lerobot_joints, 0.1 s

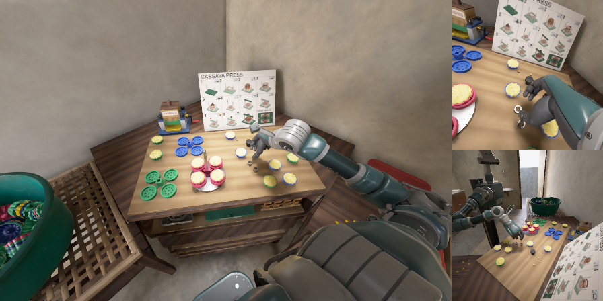R joints -21 67 24 130 -131 73 -112, 442 -344 102, 17 27 -95, 84 -54 0, 30, tips 15 24 125, 24 70 125, 6 69 125, -10 40 67, -21 39 60. Torso joints 682. Base. Head -28 46. Camera 122 -43 554, 61 -32 -72, -47 -88 0
{"j1.pos": -20.9, "j2.pos": 66.7, "j3.pos": 24.1, "j4.pos": 130.1, "j5.pos": -131.4, "j6.pos": 73.0, "j7.pos": -111.8, "grip.pos": 31, "thumb_x.pos": 15.0, "thumb_y.pos": 24.1, "thumb_z.pos": 124.5, "index_x.pos": 23.6, "index_y.pos": 69.7, "index_z.pos": 125.2, "middle_x.pos": 6.0, "middle_y.pos": 68.7, "middle_z.pos": 125.1, "ring_x.pos": -9.6, "ring_y.pos": 40.4, "ring_z.pos": 66.5, "little_x.pos": -21.4, "little_y.pos": 39.1, "little_z.pos": 60.1, "t1.pos": 682.0, "forward.pos": 0.0, "left.pos": 0.0, "turn_left.pos": 0.0, "pan.pos": -28.1, "tilt.pos": 46.2}

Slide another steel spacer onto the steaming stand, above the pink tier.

{"j1.pos": -22.9, "j2.pos": 63.4, "j3.pos": 23.1, "j4.pos": 129.0, "j5.pos": -135.7, "j6.pos": 70.5, "j7.pos": -111.3, "grip.pos": 31, "thumb_x.pos": 15.2, "thumb_y.pos": 24.2, "thumb_z.pos": 124.8, "index_x.pos": 23.6, "index_y.pos": 69.7, "index_z.pos": 125.2, "middle_x.pos": 6.0, "middle_y.pos": 68.9, "middle_z.pos": 125.2, "ring_x.pos": -9.7, "ring_y.pos": 40.4, "ring_z.pos": 66.6, "little_x.pos": -21.2, "little_y.pos": 39.1, "little_z.pos": 60.2, "t1.pos": 682.0, "forward.pos": -0.1, "left.pos": -0.1, "turn_left.pos": 0.0, "pan.pos": -28.1, "tilt.pos": 46.2}
